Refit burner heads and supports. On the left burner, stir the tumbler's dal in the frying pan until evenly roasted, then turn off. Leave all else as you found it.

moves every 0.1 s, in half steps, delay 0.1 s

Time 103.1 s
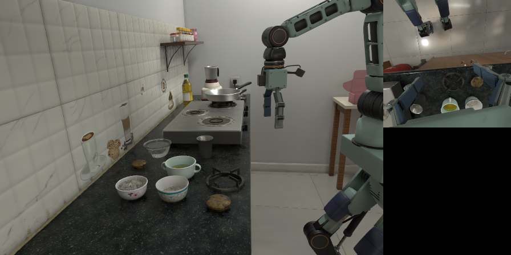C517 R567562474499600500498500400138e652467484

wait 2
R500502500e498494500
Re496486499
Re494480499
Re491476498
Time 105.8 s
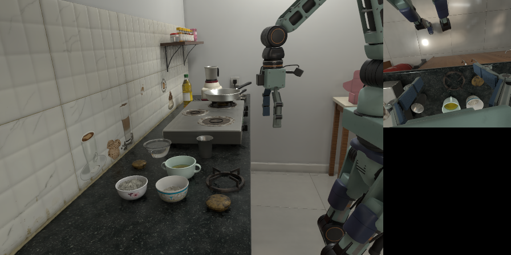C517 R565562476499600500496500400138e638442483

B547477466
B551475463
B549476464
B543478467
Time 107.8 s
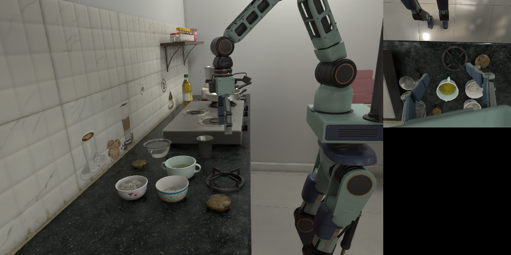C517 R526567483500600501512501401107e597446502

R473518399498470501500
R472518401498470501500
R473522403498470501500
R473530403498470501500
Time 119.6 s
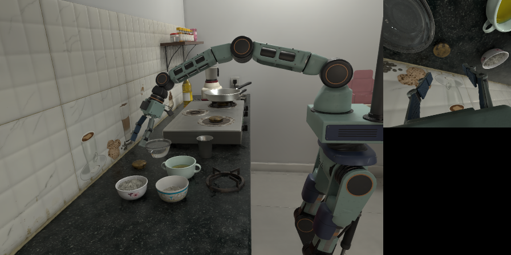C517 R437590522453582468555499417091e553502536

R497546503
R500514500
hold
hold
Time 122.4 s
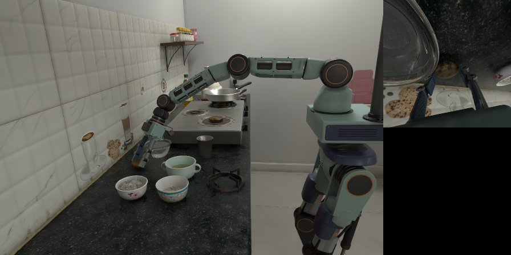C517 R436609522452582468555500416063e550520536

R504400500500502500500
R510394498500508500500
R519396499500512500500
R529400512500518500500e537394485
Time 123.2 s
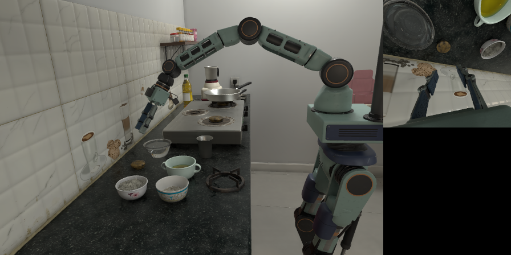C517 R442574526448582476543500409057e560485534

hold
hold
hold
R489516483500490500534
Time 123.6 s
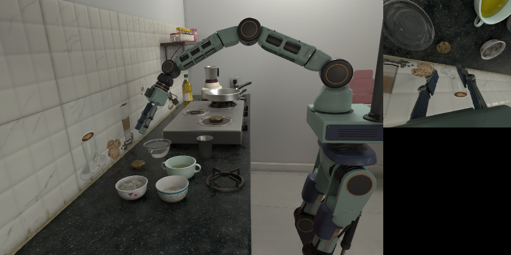C517 R442574525448582475543500410057e560486534

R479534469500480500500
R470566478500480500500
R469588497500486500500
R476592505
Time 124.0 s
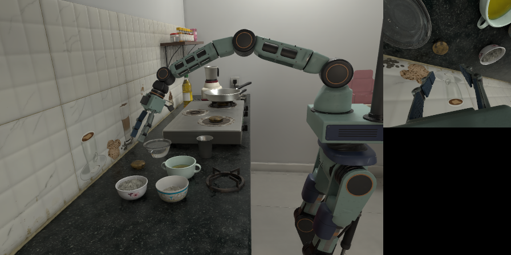C517 R437585521452582469553500415084e555496534

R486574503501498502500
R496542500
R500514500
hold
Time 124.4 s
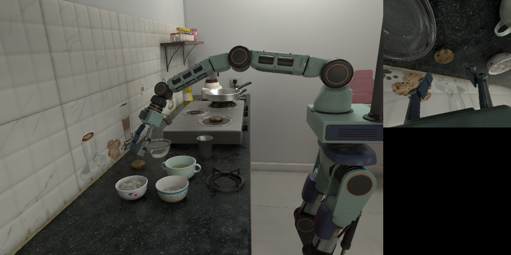C517 R435598522452582469555500417091e551511534

R500500500
hold
hold
R500522500
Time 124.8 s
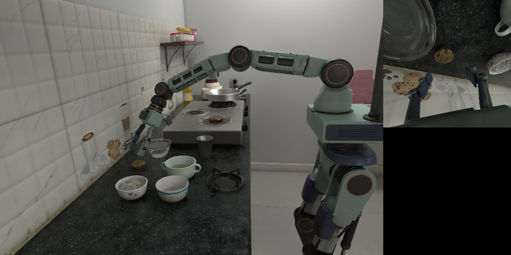C517 R435598522452582469555500416091e551511534

R500546500
R500556500
R498546501498500501500
R500542500
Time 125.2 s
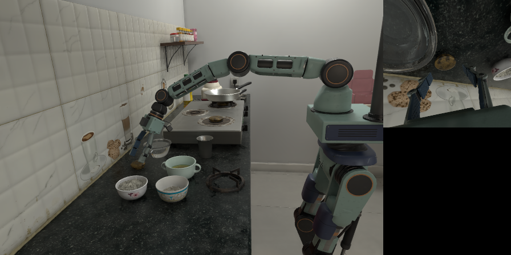C517 R435607522452582469555500417091e550517534

R500538500
R500522500
R500506500
hold
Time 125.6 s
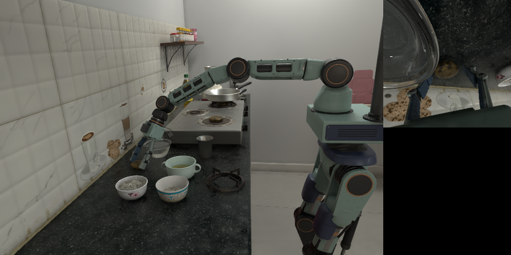C517 R435613522452582468555500416091e549523534

R500502500500500500466
hold
hold
hold
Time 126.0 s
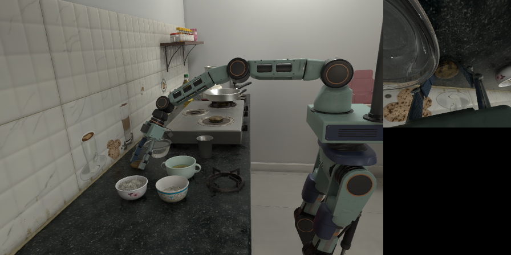C517 R435613522452582468555500416074e549523534

hold
hold
hold
R500500500500500500494
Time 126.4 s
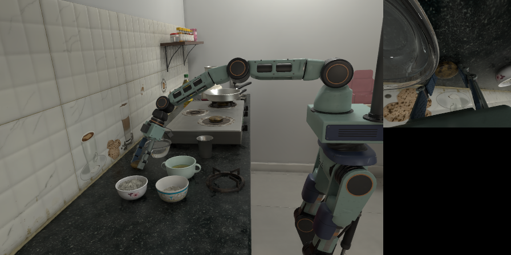C517 R435613522452582468555500416062e549523534

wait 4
R500472500
R500442500
R500410500
R506398500
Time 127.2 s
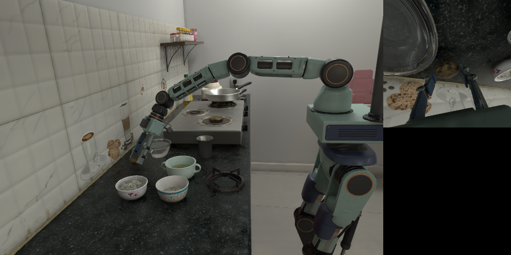C517 R435605522452582468555500416062e550518535

R513388499
R522390500
R533400513499502498500
R544414534499508498500
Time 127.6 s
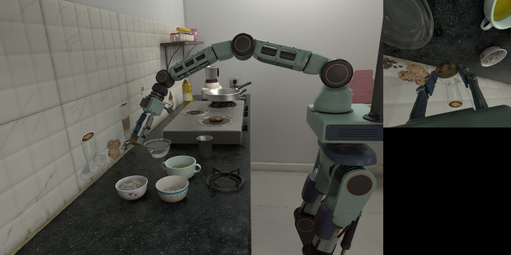C517 R438582522452582468555500416062e554500535

R547448565500514500500
R548480589500518500500
R548498599499522498500
R546500600499522498500
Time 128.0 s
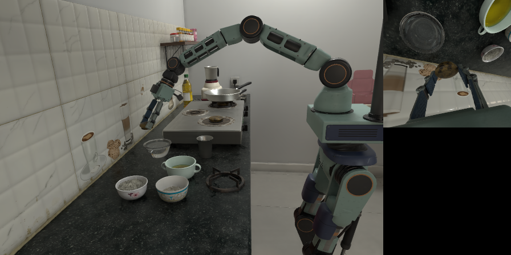C517 R448572537448582474544500410062e564484541

R546498600500522500500
R548500604502522499500
R547500602502522499500
R547500602500524500500
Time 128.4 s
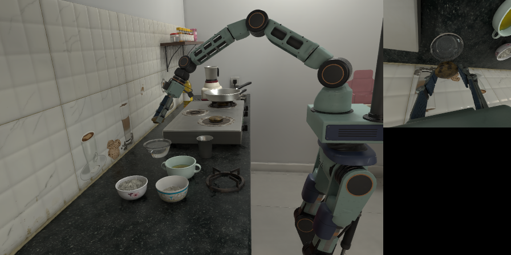C517 R458572559445582483529500404062e572478549

R547500602500524500500
R547498604499522498500
R549500601499522498500
R547500602500522500500
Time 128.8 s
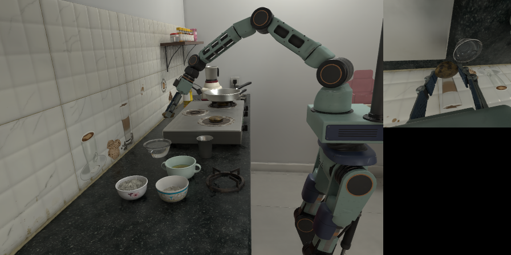C517 R469572582443582492512499401062e579475555

R547500602502522499500
R546498600502522499500
R545498598500524500500
R548500604500524500500e514506518
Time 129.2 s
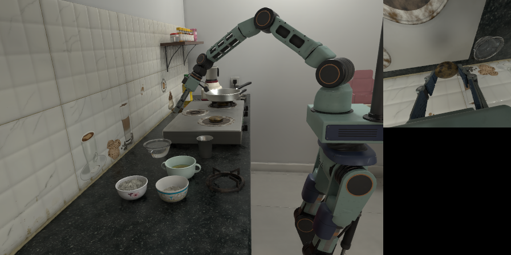C517 R479572604443582503495500400062e585475560

R546500600500522500500
R546500600502522499500
R548502599502522499500
R549500601502524499500
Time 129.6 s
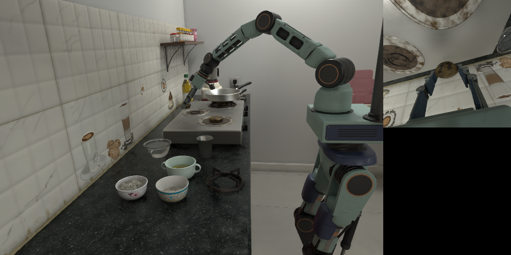C517 R489572626444582512478500402062e588477565

R547500604501524502500
R546502600501522502500
R545510596502522499500
R540520585502520499500
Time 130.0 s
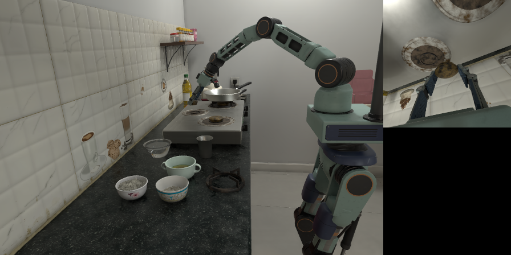C517 R499573648447582521462499408062e590482571

R523538547
R508550516
R500536500
hold
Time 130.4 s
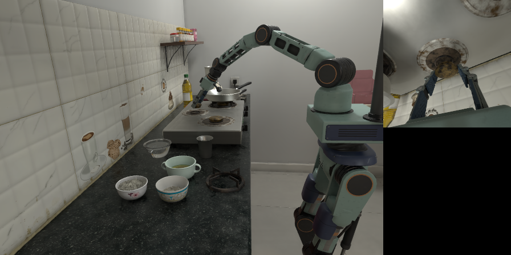C517 R504582657449582525456500410062e590489576

hold
hold
hold
R491510510
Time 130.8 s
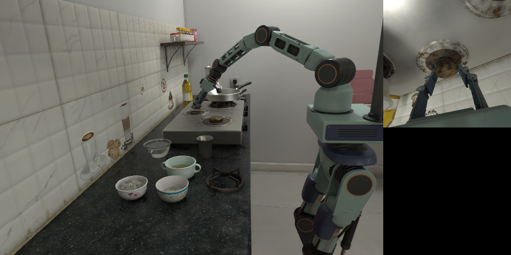C517 R503582657449582525456500410062e590490576

R483522517
R484530515
R492526507500502500500
R499520503
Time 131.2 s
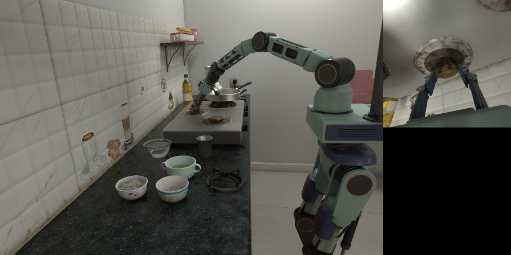C517 R501587660449582525456500410062e587496578

R500518500
R500512500
hold
hold
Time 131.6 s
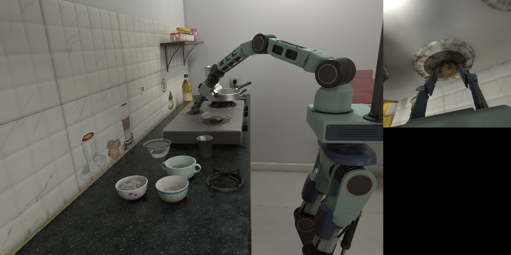C517 R501589660449582526455500411062e587499578

R502506499500500500519
hold
hold
hold
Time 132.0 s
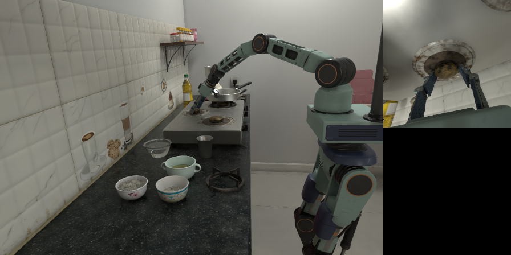C517 R501589660448582525455500410074e587499578

hold
hold
R500490500
R500472500
R498450501
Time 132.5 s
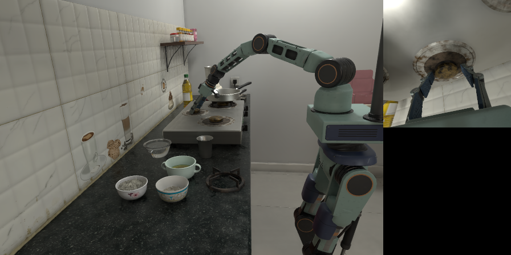C517 R501589660449582525455500411082e587498578

R498436501
R500436500
R500446500
R500466500
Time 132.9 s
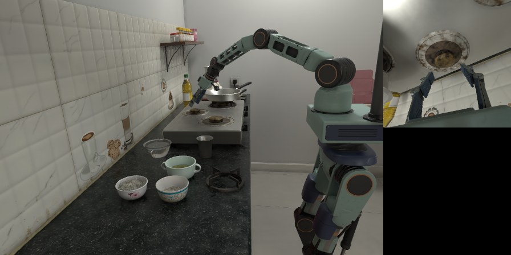C517 R501577660449582526455500411082e588492576

hold
hold
hold
hold
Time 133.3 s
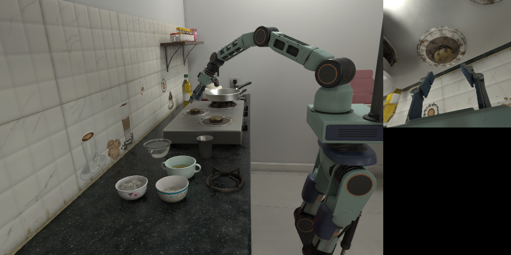C517 R501573660449582525455500411082e588491575

hold
R500500500 B500502500
B500504500
B500506500
B500509500
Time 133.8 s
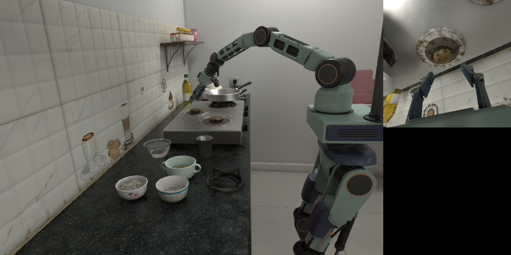C517 R501573659449582525455500411082e588491575

B500511500
B500513500
B500514500
B500516500
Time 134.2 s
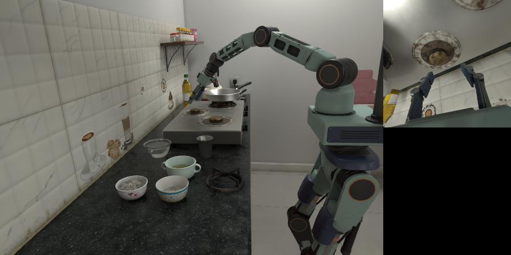C517 R500573654449582525455500411082e587491570

B500518500
B500521500
B500523499
B500524499
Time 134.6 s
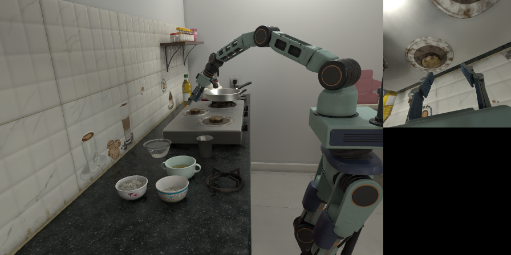C517 R498573646449582525455500411082e586491563

B500525500
B500527500
B500529500
B500530500
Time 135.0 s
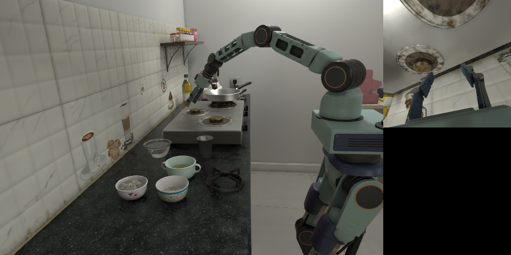C517 R496573635449582526455500411082e583491552

B500532500
B500533499
B500535499
B500535500
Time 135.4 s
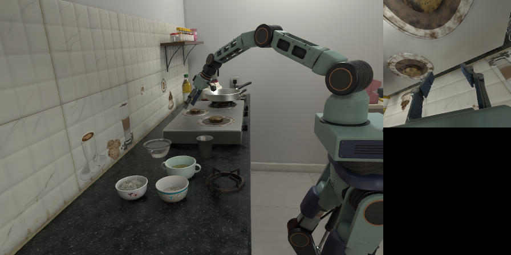C517 R493573622449582526455500411082e581491539

B500536500
B500537500
B500538500
B500539500
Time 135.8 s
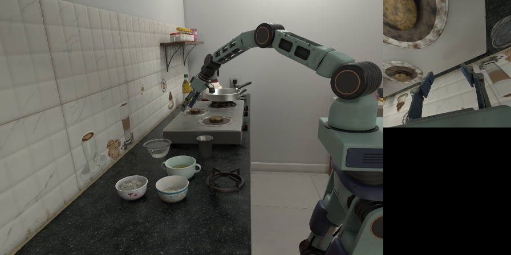C517 R490573606449582526455500411082e577491523

B500539499
B500540499
B500540500
B500540500
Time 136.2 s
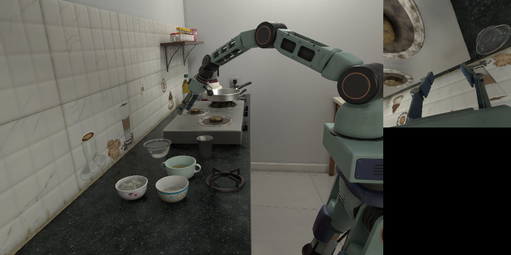C517 R487573589449582526455500411082e574491506

B500541500
B500541499
B500541499
B500540500
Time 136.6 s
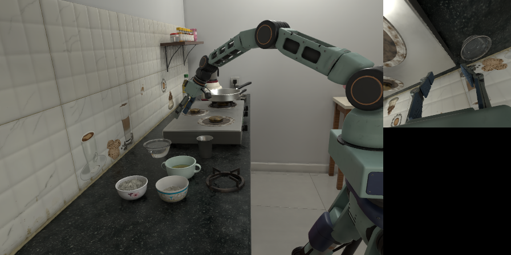C517 R483573572449582526455500411082e570491489

B500540500
B500540500
B500540500
B499539500
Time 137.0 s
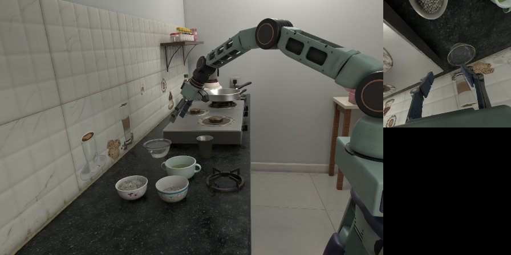C517 R479573555449582526455500411082e567491472

B500538499
B500537499
B500536500
B500535500
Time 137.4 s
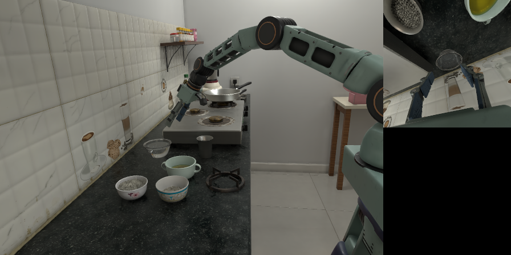C517 R476573539449582526455500411082e564491456

B500534500
B500533499
B500532500
B500530500
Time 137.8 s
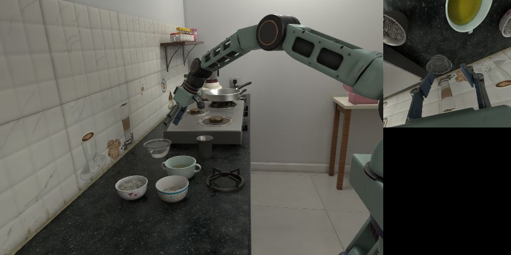C517 R473573525449582526455500411082e560491441

B500528500
B500527499
B500525500
B500523500
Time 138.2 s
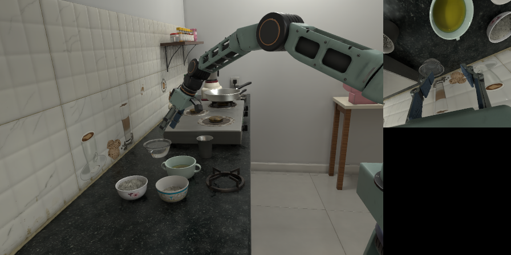C517 R471573513449582526454500411082e558491429

B500521500
B500520500
B500518500
B500516500
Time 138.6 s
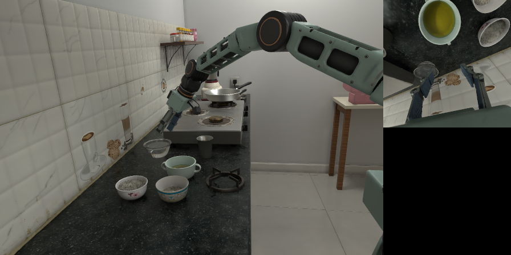C517 R469573504449582526455500411082e556491420

B500514499
B500512499
B500510500
B500507501
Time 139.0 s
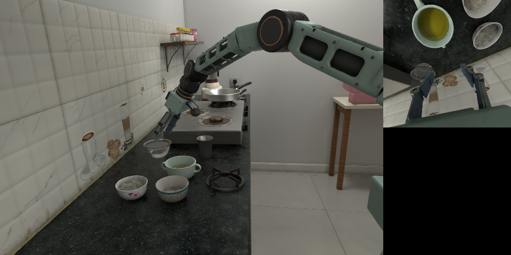C517 R468573499449582526454500411082e555491414

B500505500
B500503500
hold
hold
